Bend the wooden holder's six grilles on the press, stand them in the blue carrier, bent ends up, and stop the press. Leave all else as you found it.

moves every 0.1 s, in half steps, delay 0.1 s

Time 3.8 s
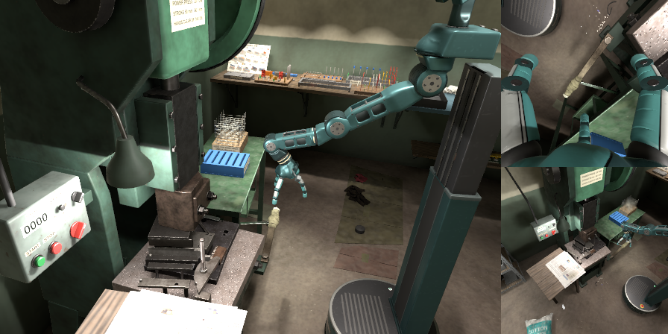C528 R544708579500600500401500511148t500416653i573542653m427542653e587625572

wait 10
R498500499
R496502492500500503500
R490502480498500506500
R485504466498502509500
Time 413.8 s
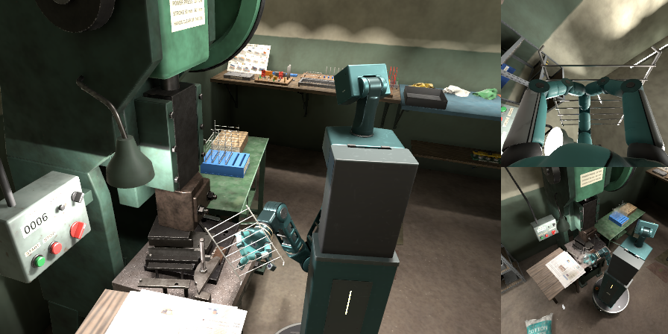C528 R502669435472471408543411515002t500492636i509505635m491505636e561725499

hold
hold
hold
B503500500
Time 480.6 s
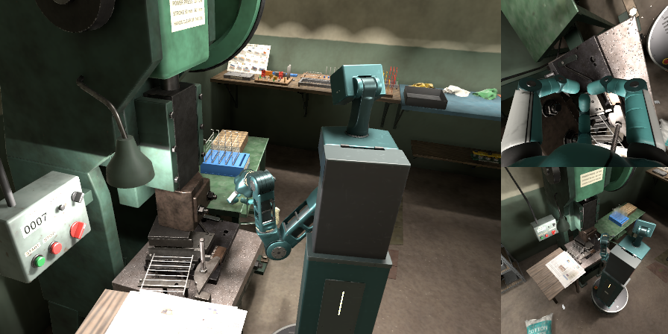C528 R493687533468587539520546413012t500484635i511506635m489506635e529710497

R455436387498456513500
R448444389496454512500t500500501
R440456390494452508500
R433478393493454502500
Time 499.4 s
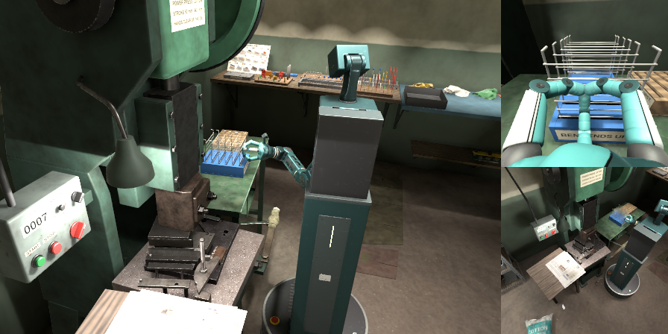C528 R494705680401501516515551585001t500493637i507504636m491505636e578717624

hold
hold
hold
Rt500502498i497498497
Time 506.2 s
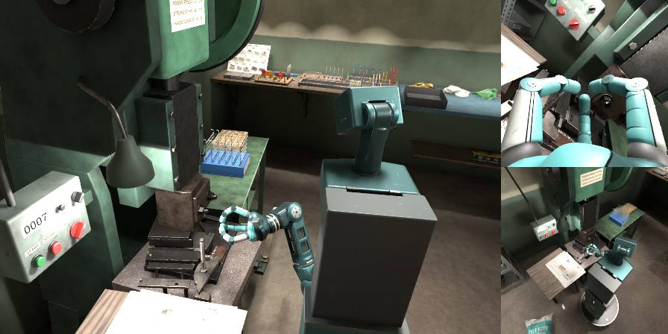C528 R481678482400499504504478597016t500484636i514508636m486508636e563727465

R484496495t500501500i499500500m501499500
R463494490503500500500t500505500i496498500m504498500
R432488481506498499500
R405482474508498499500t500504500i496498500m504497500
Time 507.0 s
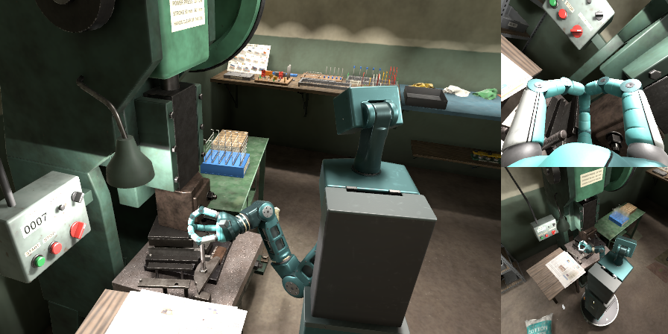C528 R454674474400500504504471596002t500491636i508505637m492505637e545722468

R381488441510510497500t500502498i497498497m504498497
R383490435509512494500t500503498i496498497m505497497
R387490431509512494500i496497496m505497496
R389488427509514494500t500503498i495497497
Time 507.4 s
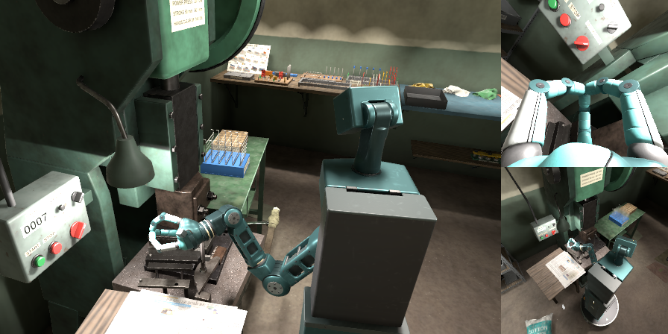C528 R427671462401503511509465593000t500492637i508504637m493504638e527714461

R396488422512516494500
R403488420512516494500
R414490421512516494500
R428490426511516496500t500503498
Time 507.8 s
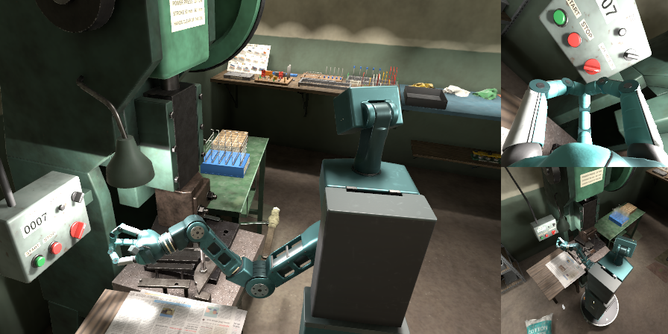C528 R404669446403506522517457588000t500492637i507504637m493504638e512703449

R449492445508512496500
R469494464505506496500
R486496485
R497500498500502500500
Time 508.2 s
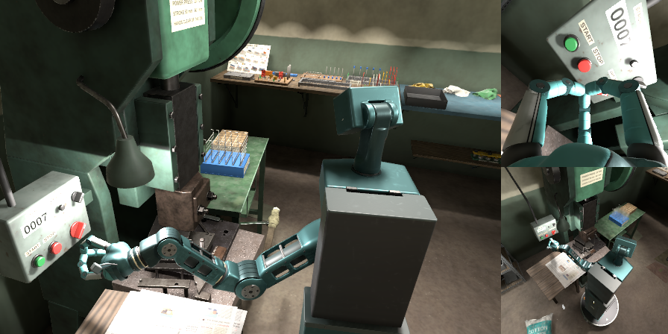C528 R392667434405507531524450583000t500493637i507504638m493504638e505693438

R502500501
hold
hold
hold
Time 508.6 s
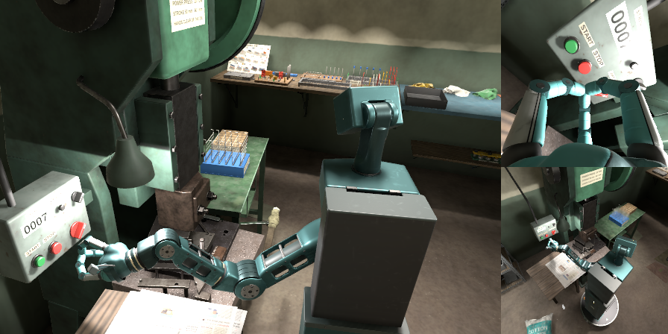C528 R392667433405507532524450583000t500493637i507504638m493504638e504692438

hold
hold
R500500500m504498497
hold
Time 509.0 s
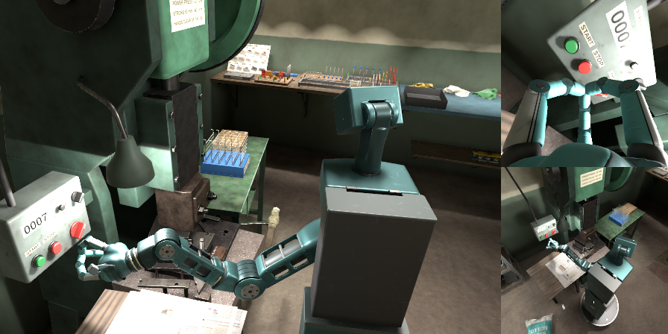C528 R392667433405507532524450583000t500493637i507504638m493504638e504692438

hold
hold
R485500506
R467502510
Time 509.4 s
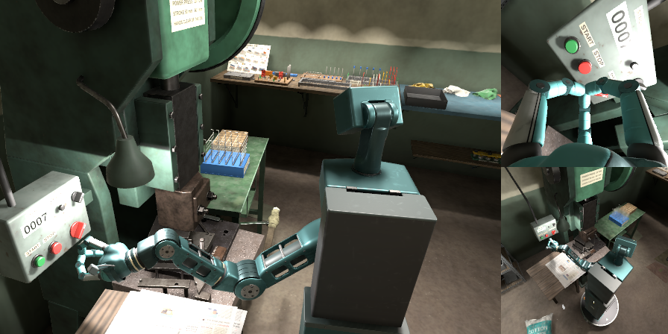C528 R392667433405507532524450583000t500493637i507504638m493504638e504692438

R447504518500498500500
R436506522t500502498
R439504522
R451502516
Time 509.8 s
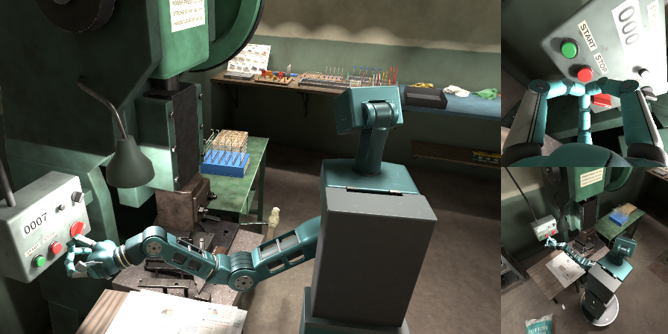C528 R382668437405507531524450583000t500493637i507504638m493504638e499685440

R463502512
R473500510
R480500507
R485502506
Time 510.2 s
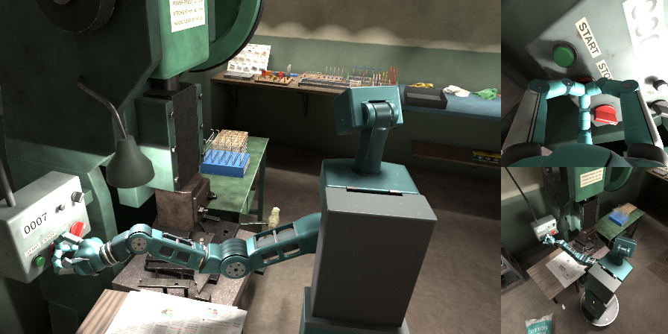C528 R373668440405507531524450583000t500492636i507504637m493504637e495675442

R490502503i497498498
R499502502m503498498
R524500491
R552498484
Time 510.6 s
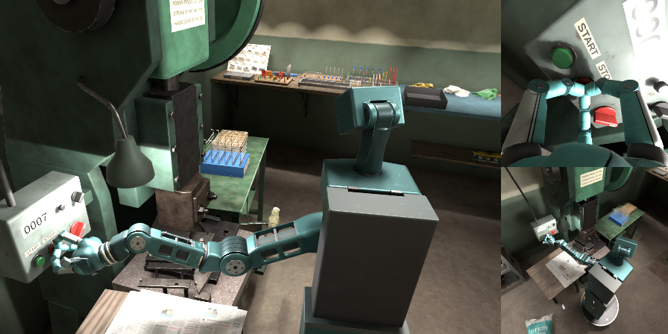C528 R373668440405506531524450583000t500492636i506504636m493504637e494675442

R559496481t500502499
R548494486
R526496492
hold
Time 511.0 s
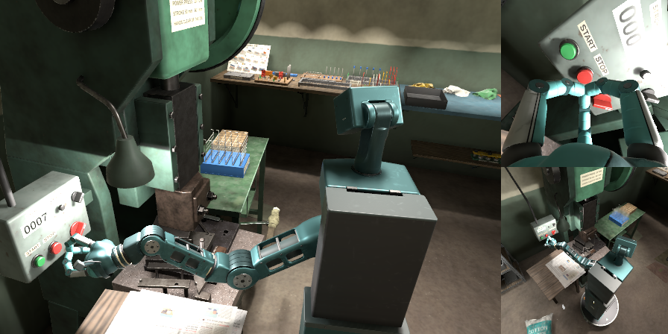C528 R383667436405507531523450584000t500492636i507504637m493504637e500686440

hold
hold
Ri497498498
Rt500501499
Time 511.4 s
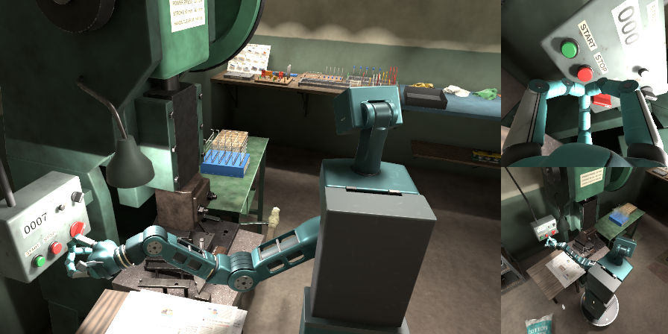C528 R384668436405507531524450583000t500492636i507504637m493504637e500687440

hold
R501500498
hold
Rt500502499
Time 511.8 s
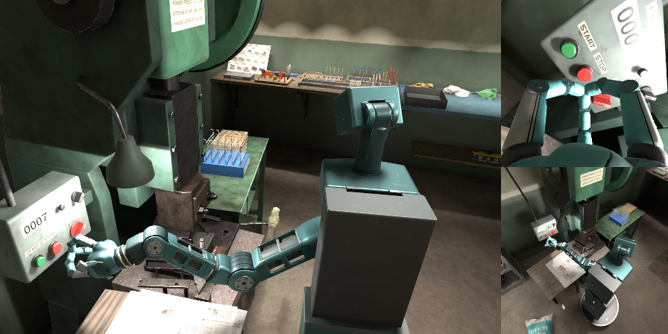C528 R384668436405507531524450583000t500492636i507504637m493504637e500687440

hold
hold
hold
R508500499t500501500i498499499m502499499
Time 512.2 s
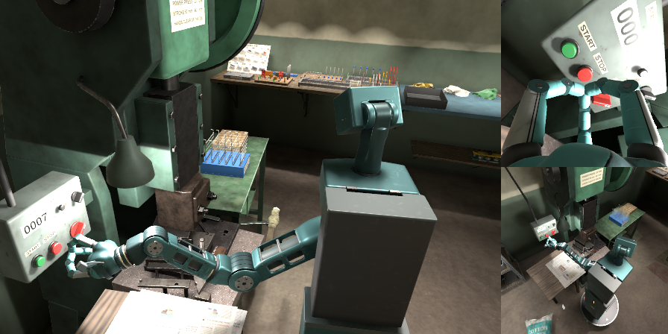C528 R384667436405507531524450583000t500492636i507504637m493504637e500687440

R519502494t500490506i510506507m490506507
R537502488t500469515i528516513m472516513
R550502483t500455516i544526514m455526514
R559506481t500460509i537521509
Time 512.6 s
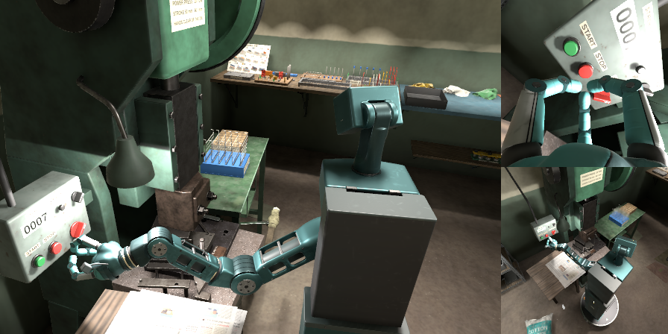C528 R388668435405507531523450584023t500480644i517510644m483510644e503690439

R564506481t500476501m478513502
R566506479
R563504479t500497499
R560504480t500499500m499500500
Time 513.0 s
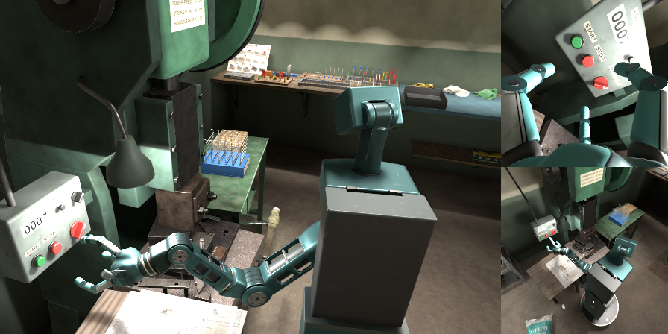C528 R402669430405507531523450584105t500440652i553530653m447530653e510699437

R555504483
R541504488
R525504494
R511502496
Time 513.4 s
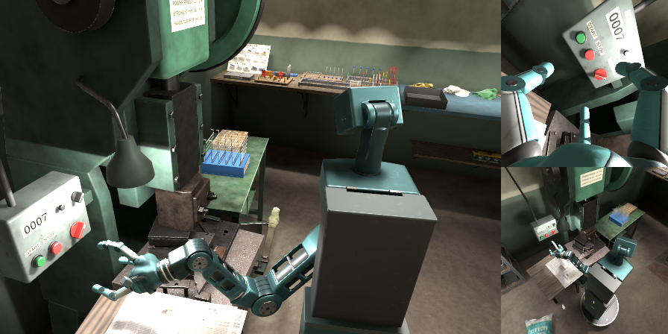C528 R414670426405507531523450584106t500439652i553531653m446531653e516705434

hold
hold
hold
hold
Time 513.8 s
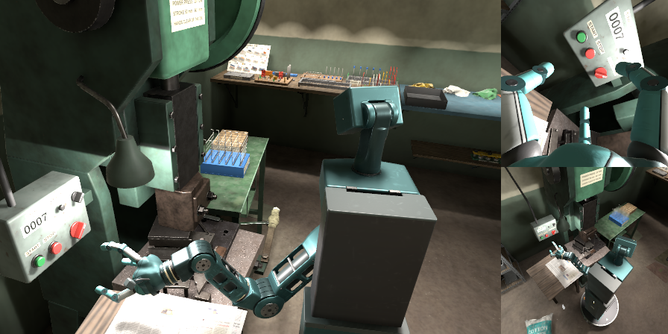C528 R415670426405507531524450583107t500439652i553531653m446531653e517706434

hold
hold
hold
hold
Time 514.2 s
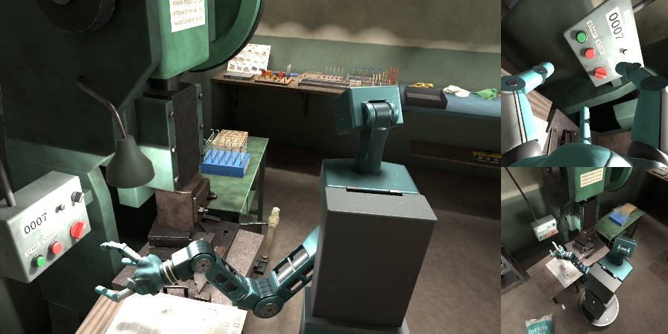C528 R415670426405507531524450583107t500439652i553531653m446531653e517706434

hold
hold
hold
hold
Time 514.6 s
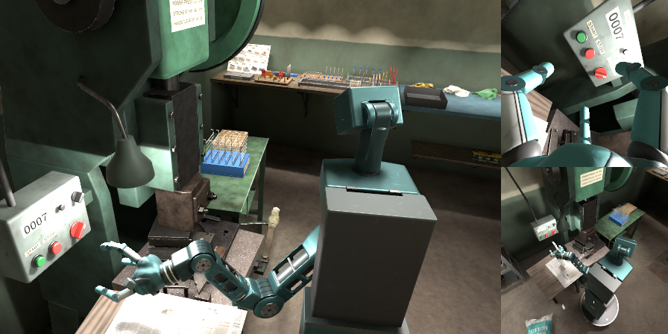C528 R415670426405507531524450583107t500439652i553531653m446531653e517706434

hold
hold
hold
hold
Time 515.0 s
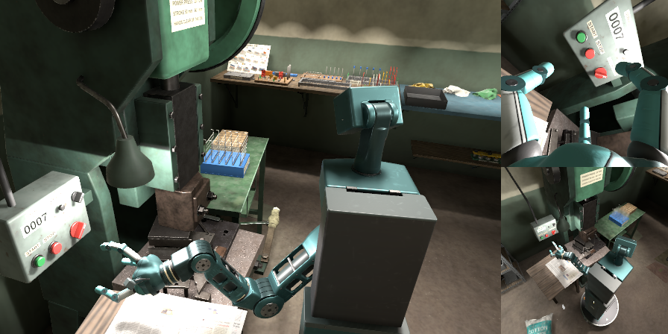C528 R415670426405507531524450583107t500439652i553531653m446531653e517706434

hold
hold
hold
hold
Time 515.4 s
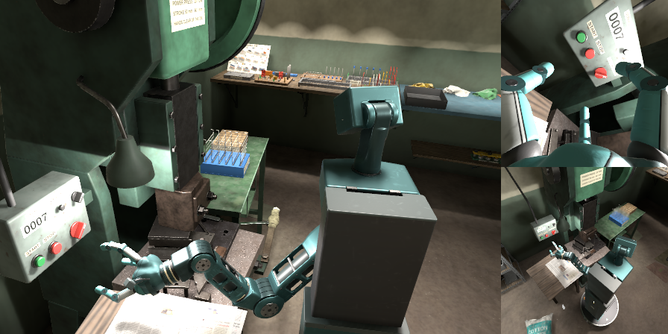C528 R415670426405507531524450583107t500439652i553531653m446531653e517706434

hold
hold
hold
hold
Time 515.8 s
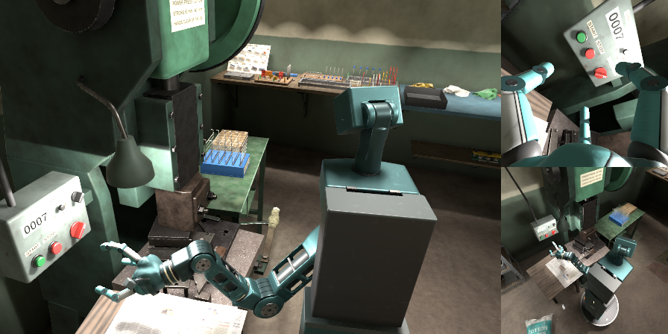C528 R415670426405507531524450583107t500439652i553531653m446531653e517706434

hold
hold
hold
hold
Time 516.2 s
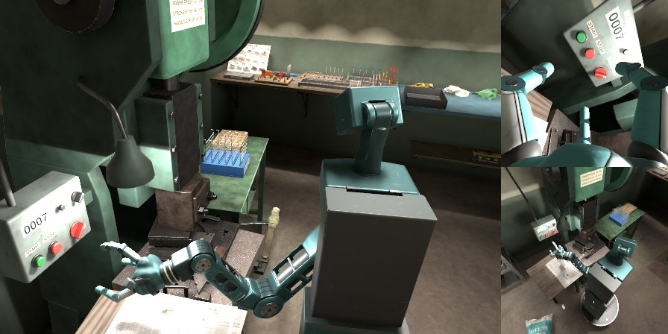C528 R415670426405507531524450583107t500439652i553531653m446531653e517706434

hold
hold
hold
hold
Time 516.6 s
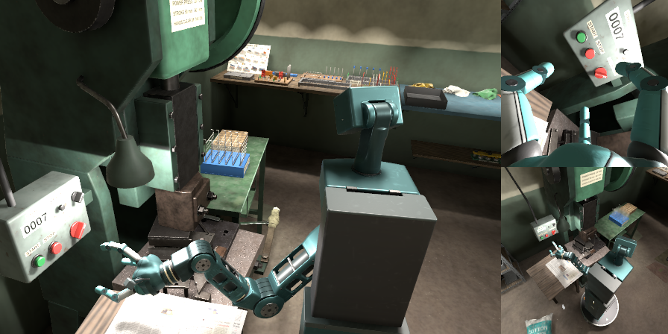C528 R415670426405507531524450583107t500439652i553531653m446531653e517706434

hold
hold
hold
hold
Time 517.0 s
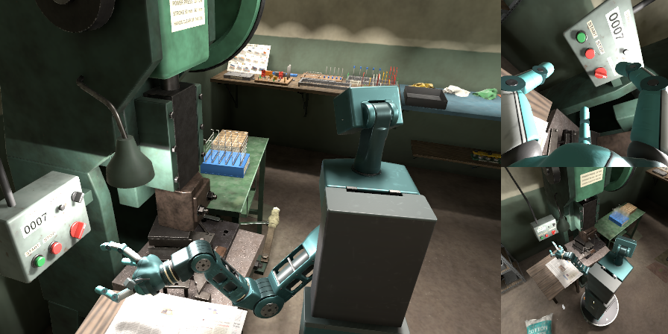C528 R415670426405507531524450583107t500439652i553531653m446531653e517706434

hold
hold
hold
hold
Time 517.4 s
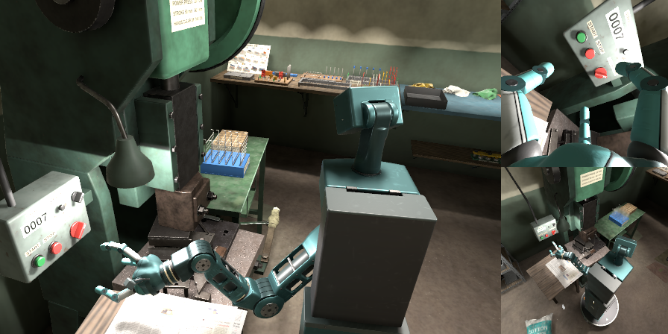C528 R415670426405507531524450583107t500439652i553531653m446531653e517706434

hold
hold
hold
hold
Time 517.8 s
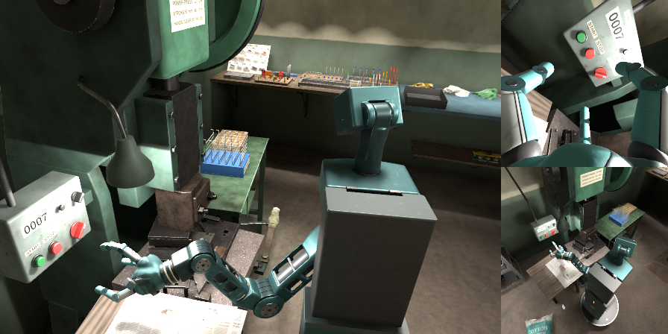C528 R415670426405507531524450583107t500439652i553531653m446531653e517706434

hold
hold
hold
hold
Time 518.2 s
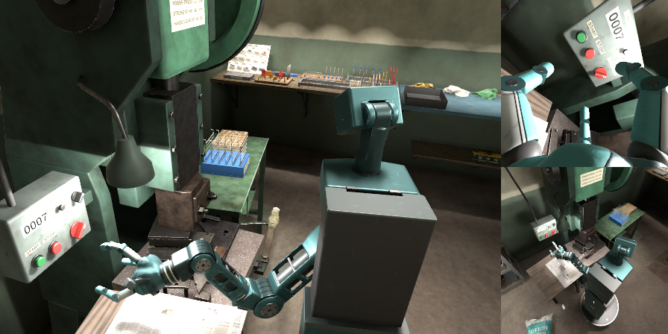C528 R415670426405507531524450583107t500439652i553531653m446531653e517706434

hold
hold
hold
hold
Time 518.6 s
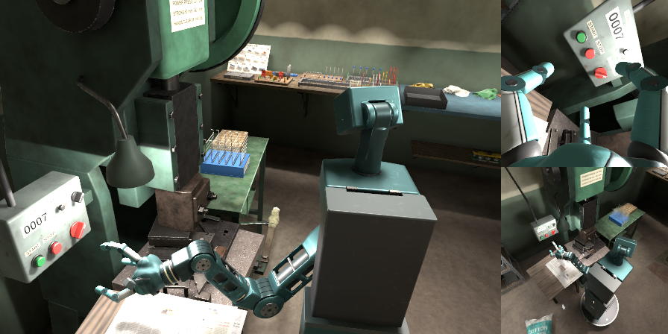C528 R415670426405507531524450583107t500439652i553531653m446531653e517706434

hold
hold
hold
hold
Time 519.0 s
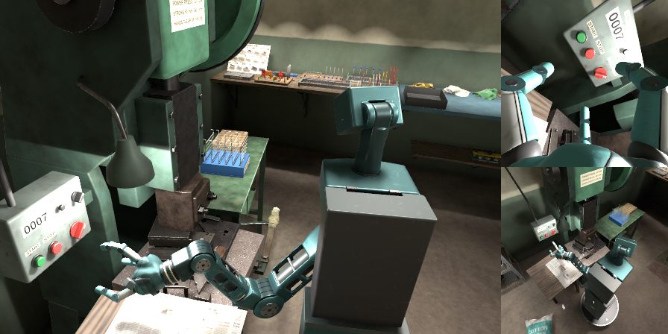C528 R415670426405507531524450583107t500439652i553531653m446531653e517706434

hold
hold
hold
hold
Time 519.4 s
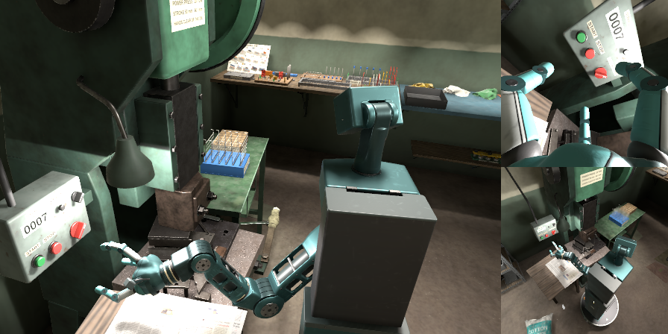C528 R415670426405507531524450583107t500439652i553531653m446531653e517706434

hold
hold
hold
hold
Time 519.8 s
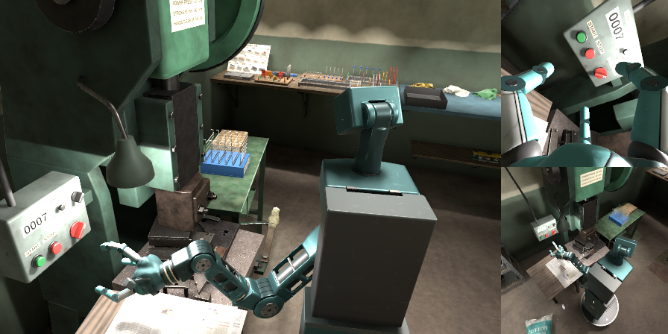C528 R415670426405507531524450583107t500439652i553531653m446531653e517706434

hold
hold
hold
hold
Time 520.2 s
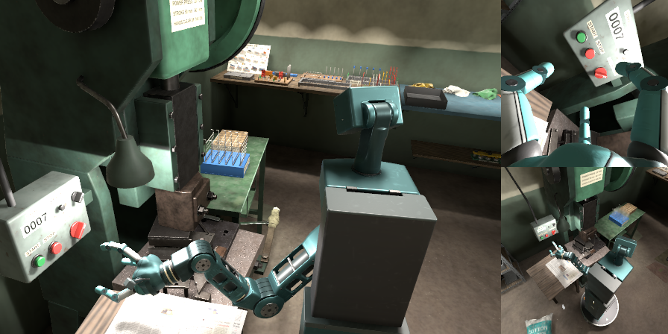C528 R415670426405507531524450583107t500439652i553531653m446531653e517706434

hold
hold
hold
hold
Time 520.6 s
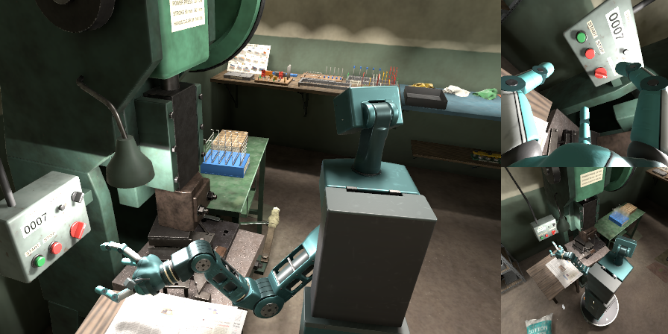C528 R415670426405507531524450583107t500439652i553531653m446531653e517706434

hold
hold
hold
hold
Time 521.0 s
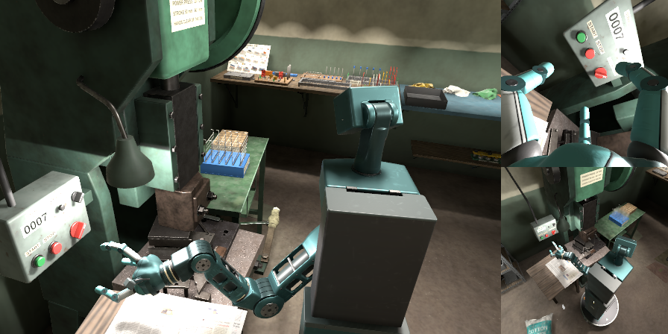C528 R415670426405507531524450583107t500439652i553531653m446531653e517706434

hold
hold
hold
hold
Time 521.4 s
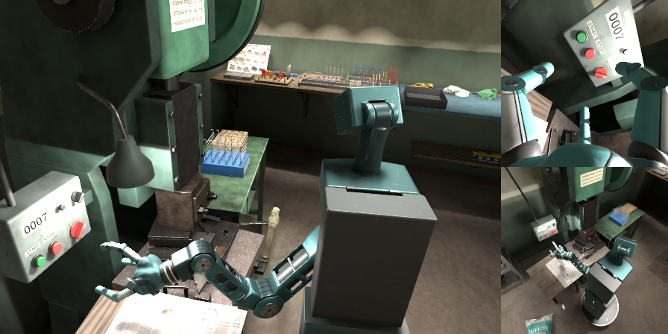C528 R415670426405507531524450583107t500439652i553531653m446531653e517706434

hold
hold
hold
hold
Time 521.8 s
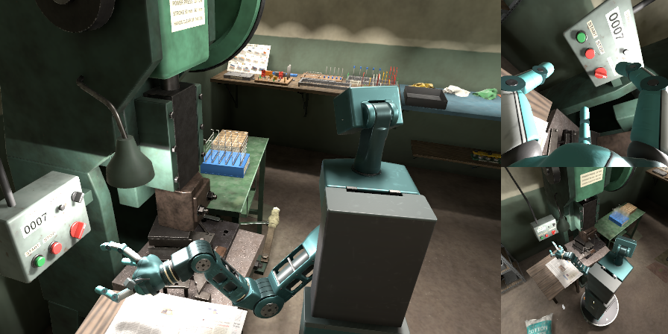C528 R415670426405507531524450583107t500439652i553531653m446531653e517706434

done
